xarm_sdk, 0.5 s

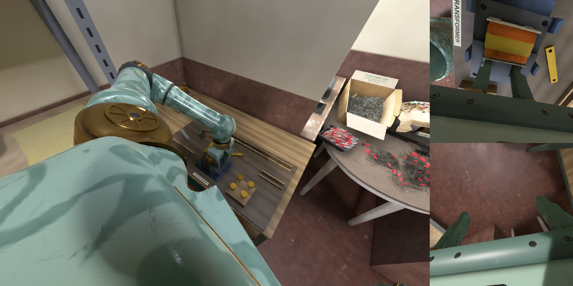R 370 -187 976, 0 -1 -100, 0 100 -1, 110. L 298 380 897, 0 0 -100, 94 35 1, 31. Base. Head 60 48. Camera 86 68 1437, 34 58 -74, 86 -51 0
right.set_servo_cartesian([370.5, -187.0, 976.3, -179.7, 0.1, -179.9])
right.set_gripper_position(850)
left.set_servo_cartesian([297.5, 380.0, 897.1, 179.7, -0.2, 110.2])
left.set_gripper_position(243)
base.move(0.0, 0.0, 0.0)
head.move(59.6, 47.8)

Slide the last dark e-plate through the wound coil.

right.set_servo_cartesian([370.5, -187.3, 976.3, -179.7, 0.2, -179.9])
left.set_servo_cartesian([295.4, 385.6, 897.7, 179.7, -0.2, 110.2])
left.set_gripper_position(2)
head.move(59.5, 47.8)
